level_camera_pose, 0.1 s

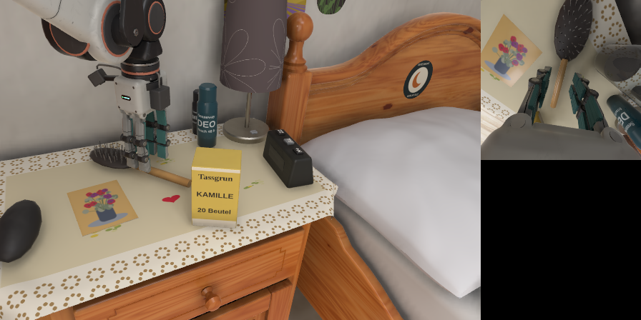R -156 360 579, 0 100 0, 41 0 91, 46. Camera 409, 4 53 85, 100 -7 0
R461590395500600500541500591046

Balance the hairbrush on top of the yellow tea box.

R461594395
